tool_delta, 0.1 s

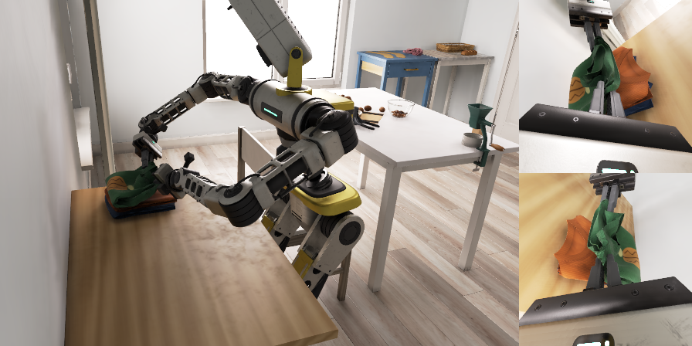R -374 614 1410, 14 41 -90, -47 -77 -42, 7. L -303 614 1282, -56 40 72, 63 78 5, 7. Base. Camera 710, 1 41 91, 100 -3 0

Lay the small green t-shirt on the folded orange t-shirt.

R500497500499500499498 L500502501499500502497
